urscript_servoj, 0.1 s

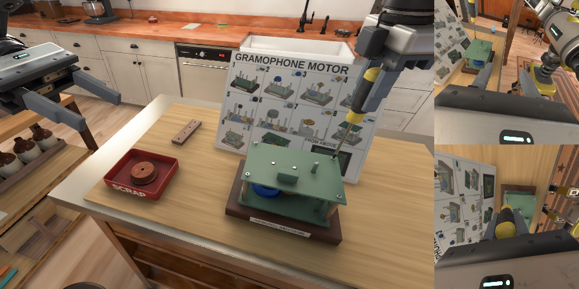R joints 112 23 -95 73 -73 101 -57, 510 -122 286, 2 -3 -100, -96 -29 -1, 29. L joints 105 98 -92 114 159 -80 107, 302 266 314, -1 -94 -35, -100 1 0, 59. Torso joints 489. Base. Head 18 41. Camera 119 26 461, 72 24 -66, 31 -95 0
servoj([1.9589, 0.4046, -1.6525, 1.2655, -1.2800, 1.7554, -0.9978]) # right
rq_move(188) # right
servoj([1.8243, 1.7150, -1.6067, 1.9914, 2.7794, -1.3942, 1.8702]) # left
rq_move(119) # left
set_torso([0.489])
set_base([0.000, 0.000, 0.0000])
set_head([0.3175, 0.7153])

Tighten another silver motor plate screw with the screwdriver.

servoj([1.9667, 0.3956, -1.6856, 1.2432, -1.2458, 1.7481, -0.4839]) # right
rq_move(211) # right
servoj([1.8251, 1.7122, -1.6059, 1.9896, 2.7796, -1.3940, 1.8720]) # left
set_base([0.000, 0.000, 0.0003])
